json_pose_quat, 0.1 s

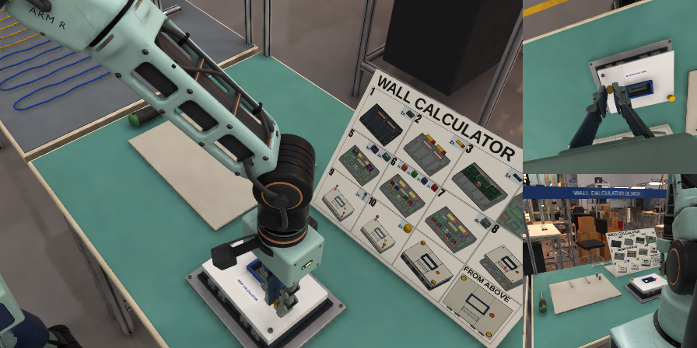R 405 -311 109, 0 0 -100, 1 100 0, 14. Base. Camera 140 -582 790, 44 52 -73, 76 -65 0
{"arm": {"position": [0.405, -0.311, 0.109], "rotation": [0.001, 0.005, 1.000, 0.002], "gripper": 0.014}, "base": [0.000, 0.000, 0.000]}

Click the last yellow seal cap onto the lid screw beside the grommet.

{"arm": {"position": [0.389, -0.321, 0.096], "rotation": [0.000, 0.005, 1.000, -0.002], "gripper": 0.007}}
